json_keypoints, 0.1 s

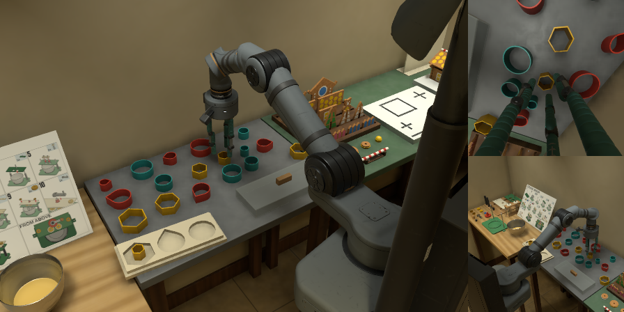R 683 -111 53, -1 1 -100, 53 85 1, 46. Base. Camera -233 677 944, 59 -53 -61, -68 -73 -2
{"arm": {"points": [684.1, -112.0, 173.5, 665.9, -138.8, 53.3, 701.0, -82.7, 53.7]}, "base": [0.0, 0.0, 0.000]}

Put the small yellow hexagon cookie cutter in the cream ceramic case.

{"arm": {"points": [684.4, -113.3, 163.5, 666.3, -140.2, 43.3, 701.3, -84.0, 43.7]}, "base": [-0.1, -0.2, 0.000]}
